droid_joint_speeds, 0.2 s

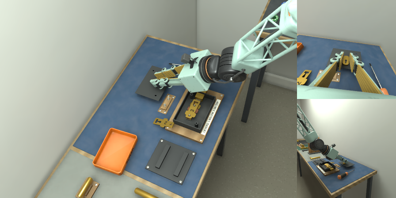R joints 19 56 94 145 28 20, 1093 -275 59, 81 0 -58, 0 -100 0, 25. Torso joints 146. Camera 683 346 990, 35 -46 -82, -88 -45 -13

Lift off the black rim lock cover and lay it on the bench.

[0.00, 0.09, -0.07, 0.01, 0.02, -0.02, 1.00, 0.000]
